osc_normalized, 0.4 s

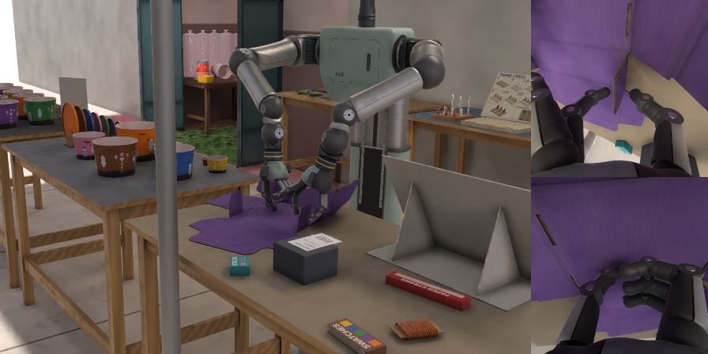R 581 -18 19, 13 12 -98, -7 99 11, 0, tips 0 2 144, 23 11 108, 0 12 108, -23 11 108. L 675 157 55, 21 -30 -93, -1 95 -31, 28, tips 0 24 144, 23 -102 130, 0 -21 146, -23 -98 133. Base. Camera 2153 1114 625, -78 -58 -25, -60 80 1

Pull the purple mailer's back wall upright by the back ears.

[0.000, 0.000, 0.000, 0.000, 0.000, 0.000, 0.77, 0.000, 0.000, 0.000, 0.000, 0.000, 0.000, 0.000, 0.000, 0.000, 0.000, 0.000, 0.000, 0.000, 0.000, 0.000, 0.000, 0.000, 0.000, 0.75, 0.000, -0.034, 0.000, 0.000, 0.000, 0.000, 0.000, 0.030, 0.000, 0.000, 0.000, 0.000, 0.000, 0.000, 0.000]
